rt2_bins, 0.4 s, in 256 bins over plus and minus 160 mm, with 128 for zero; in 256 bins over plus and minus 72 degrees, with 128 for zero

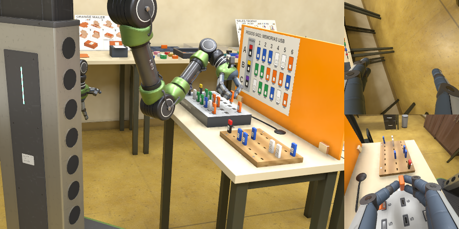R 380 -500 884, -68 -39 -62, -55 83 9, 5, tips 0 -11 145, 12 11 146, -12 11 146. L 510 221 700, 72 0 -69, -69 0 -72, 126, tips 0 75 145, 12 -74 147, -12 -74 147. Base. Camera -1029 -807 1263, 89 34 -31, 38 -93 5

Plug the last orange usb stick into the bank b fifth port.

0 157 153 115 128 128 128 255 128 128 128 128 128 128 128 128 128 128 128 128 128 128 128 0 128 128 128 128 128 128 128 128 128 128 128 128
